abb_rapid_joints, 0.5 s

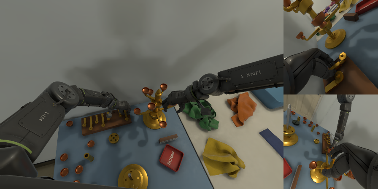R joints 114 35 -147 113 -34 12 117, 434 -101 288, 0 0 -100, 14 99 0, 40, tips 13 13 104, 20 66 106, 5 66 105, -9 34 56, -18 33 50. L joints 66 18 -139 46 14 26 67, 532 145 41, 0 0 -100, -37 93 0, 9, tips 12 -28 104, 20 -49 105, 5 -49 105, -8 -34 56, -18 -32 50. Torso joints 931. Base. Head 5 53. Camera 129 6 793, 60 5 -80, 9 -100 0
T_ROB_R: MoveAbsJ [113.8,34.7,-147.1,112.6,-34.1,12.4,116.8], vmax, fine, tool0;
T_ROB_R: g_MoveTo 40.3;
T_ROB_R: Set_thumb [13.1,12.8,104.5];
T_ROB_R: Set_index [19.7,65.7,105.7];
T_ROB_R: Set_middle [4.8,65.7,105.4];
T_ROB_R: Set_ring [-8.6,33.5,55.5];
T_ROB_R: Set_little [-18.2,33.1,49.9];
T_ROB_L: MoveAbsJ [66.4,18.1,-139.4,46.1,14.2,25.6,66.9], vmax, fine, tool0;
T_ROB_L: g_MoveTo 8.9;
T_ROB_L: Set_thumb [12.5,-27.8,104.4];
T_ROB_L: Set_index [20.0,-49.3,105.4];
T_ROB_L: Set_middle [5.2,-49.2,105.3];
T_ROB_L: Set_ring [-8.1,-33.6,55.6];
T_ROB_L: Set_little [-17.7,-32.5,49.6];
Set_torso [931.2];
Set_base [0.0,0.0,0.0];
Set_head [5.0,52.9];

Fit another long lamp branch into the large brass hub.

T_ROB_R: MoveAbsJ [113.8,34.7,-147.1,112.7,-34.1,12.3,116.9], vmax, fine, tool0;
T_ROB_R: g_MoveTo 39.9;
T_ROB_R: Set_thumb [13.2,13.3,104.5];
T_ROB_R: Set_middle [4.8,65.8,105.4];
T_ROB_R: Set_ring [-8.7,33.4,55.5];
T_ROB_R: Set_little [-18.0,33.1,50.0];
T_ROB_L: MoveAbsJ [68.8,19.6,-139.6,50.3,13.5,24.0,67.5], vmax, fine, tool0;
T_ROB_L: g_MoveTo 0.0;
T_ROB_L: Set_thumb [13.9,-42.2,100.4];
T_ROB_L: Set_index [19.0,-44.8,103.4];
T_ROB_L: Set_middle [4.4,-42.3,102.4];
T_ROB_L: Set_ring [-8.1,-33.6,51.1];
T_ROB_L: Set_little [-16.9,-32.7,45.6];
Set_base [0.1,0.0,0.0];
Set_head [4.9,52.9];
